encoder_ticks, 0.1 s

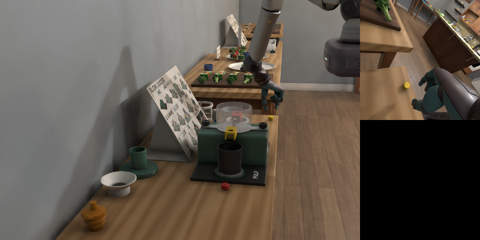R joints 43 75 2 83 120 -46 -31, 330 -398 73, -1 1 -100, -76 -65 0, 23, tips 15 20 124, 15 74 125, 6 43 74, -10 40 66, -21 39 60. Torso joints 841. Base. Camera 275 1449 603, 23 -92 -30, -97 -24 -3
2543,2903,2070,2994,3410,1525,1693,23,15,20,124,15,74,125,6,43,74,-10,40,66,-21,39,60,841,0,0,2048

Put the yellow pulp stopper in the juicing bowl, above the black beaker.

2579,2946,2072,2915,3418,1516,1654,23,14,19,124,15,74,125,6,44,75,-9,40,66,-21,39,60,841,0,0,2048
